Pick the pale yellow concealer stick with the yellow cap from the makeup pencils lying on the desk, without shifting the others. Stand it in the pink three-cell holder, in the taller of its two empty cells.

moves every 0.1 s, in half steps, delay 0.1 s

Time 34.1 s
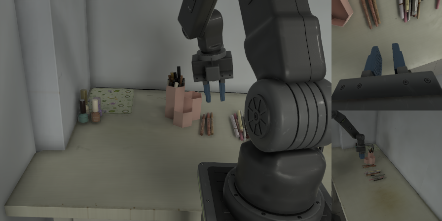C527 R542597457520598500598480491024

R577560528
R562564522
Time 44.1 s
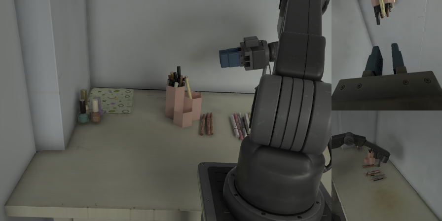C527 R543576486402520504496500400022

hold
hold
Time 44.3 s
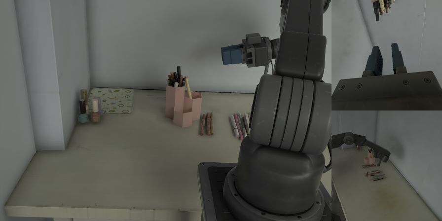C527 R544576485402520504496500400022

hold
hold
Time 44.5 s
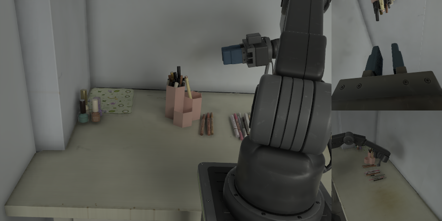C527 R544576485402520504496500400022

hold
hold
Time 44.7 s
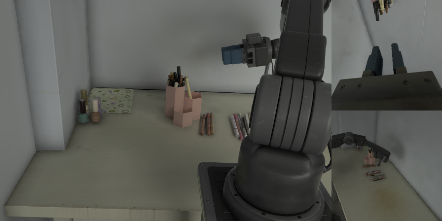C527 R544576485402520504496500400022

hold
hold
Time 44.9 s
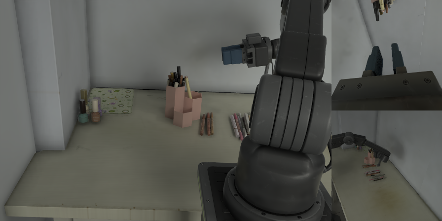C527 R544576485402520504496500400022

hold
hold
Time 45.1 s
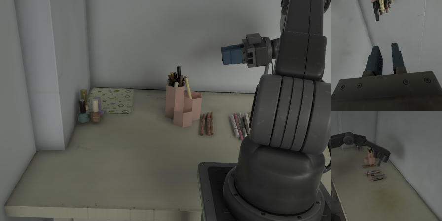C527 R544576485402520504496500400022

done
